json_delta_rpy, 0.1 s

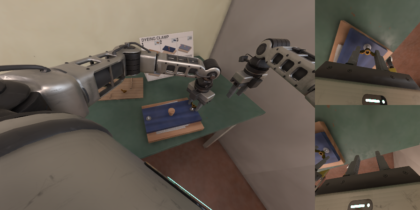R 605 -79 151, -1 0 -100, 73 -68 -1, 46. L 485 63 89, 0 0 -100, -42 -91 0, 41. Base. Head 33 52. Camera 103 41 520, 52 33 -79, 54 -84 0

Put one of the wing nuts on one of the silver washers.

{"left": {"position": {"x": -0.7, "y": -0.1, "z": -2.2}, "grip": 0.30}}
